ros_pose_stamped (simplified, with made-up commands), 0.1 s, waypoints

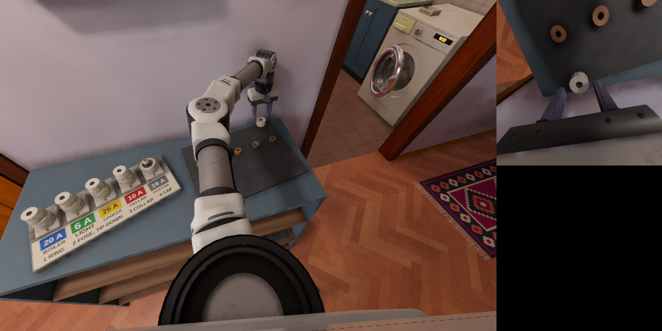R 916 -103 875, 0 0 -100, -26 97 0, 52. Base. Camera 243 -5 1423, 60 -4 -80, -6 -100 0
pose: {position: {x: 0.9161, y: -0.1029, z: 0.8746}, orientation: {x: 0.130, y: -0.991, z: -0.001, w: 0.001}}
gripper: {position: 0.0516}
base: {forward: 0.0000, left: 0.0000, turn_left: 0.000}

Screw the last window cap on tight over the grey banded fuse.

pose: {position: {x: 0.9165, y: -0.1027, z: 0.8544}, orientation: {x: 0.138, y: -0.990, z: -0.001, w: 0.002}}
base: {forward: 0.0003, left: 0.0002, turn_left: 0.000}
